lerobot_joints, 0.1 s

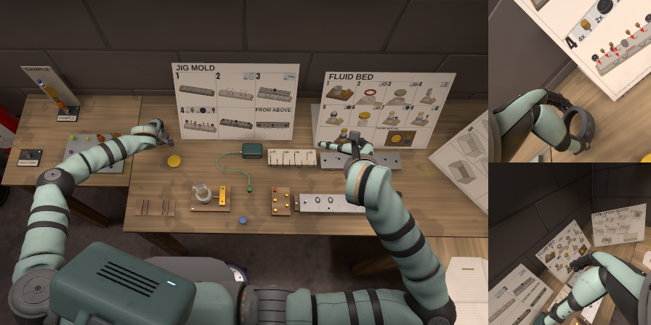R joints -7 96 49 123 -128 107 -85, 383 -395 479, 62 50 -60, 32 -86 -39, 81, tips 13 -10 103, 18 89 104, 3 90 105. L joints 69 32 -85 64 58 -58 91, 613 139 40, 0 0 -100, -99 -10 0, 54, tips 13 -6 104, 20 -72 105, 5 -73 105. Torso joints 355. Base. Camera 43 -186 1187, 38 1 -93, 1 -100 0
{"right_j1.pos": -7.2, "right_j2.pos": 95.6, "right_j3.pos": 48.9, "right_j4.pos": 122.8, "right_j5.pos": -127.6, "right_j6.pos": 106.7, "right_j7.pos": -85.2, "right_grip.pos": 100, "right_thumb_x.pos": 12.6, "right_thumb_y.pos": -10.3, "right_thumb_z.pos": 103.3, "right_index_x.pos": 17.8, "right_index_y.pos": 89.0, "right_index_z.pos": 104.3, "right_middle_x.pos": 3.4, "right_middle_y.pos": 89.5, "right_middle_z.pos": 105.3, "left_j1.pos": 69.1, "left_j2.pos": 32.1, "left_j3.pos": -85.1, "left_j4.pos": 64.5, "left_j5.pos": 58.2, "left_j6.pos": -58.1, "left_j7.pos": 90.6, "left_grip.pos": 66, "left_thumb_x.pos": 12.7, "left_thumb_y.pos": -6.1, "left_thumb_z.pos": 104.4, "left_index_x.pos": 19.9, "left_index_y.pos": -71.8, "left_index_z.pos": 105.4, "left_middle_x.pos": 5.2, "left_middle_y.pos": -72.7, "left_middle_z.pos": 105.1, "t1.pos": 355.4, "forward.pos": 0.0, "left.pos": 0.0, "turn_left.pos": 0.0}

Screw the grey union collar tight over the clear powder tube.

{"right_j1.pos": -7.2, "right_j2.pos": 95.6, "right_j3.pos": 48.9, "right_j4.pos": 122.8, "right_j5.pos": -127.6, "right_j6.pos": 106.7, "right_j7.pos": -85.2, "right_grip.pos": 100, "right_thumb_x.pos": 12.6, "right_thumb_y.pos": -10.2, "right_thumb_z.pos": 103.3, "right_index_x.pos": 17.8, "right_index_y.pos": 89.0, "right_index_z.pos": 104.3, "right_middle_x.pos": 3.4, "right_middle_y.pos": 89.5, "right_middle_z.pos": 105.3, "left_j1.pos": 70.0, "left_j2.pos": 33.3, "left_j3.pos": -84.5, "left_j4.pos": 66.3, "left_j5.pos": 59.6, "left_j6.pos": -59.7, "left_j7.pos": 90.5, "left_grip.pos": 47, "left_thumb_x.pos": 13.5, "left_thumb_y.pos": -26.9, "left_thumb_z.pos": 102.4, "left_index_x.pos": 19.0, "left_index_y.pos": -60.7, "left_index_z.pos": 104.9, "left_middle_x.pos": 5.4, "left_middle_y.pos": -61.7, "left_middle_z.pos": 103.6, "t1.pos": 355.4, "forward.pos": 0.0, "left.pos": -0.1, "turn_left.pos": 0.0}
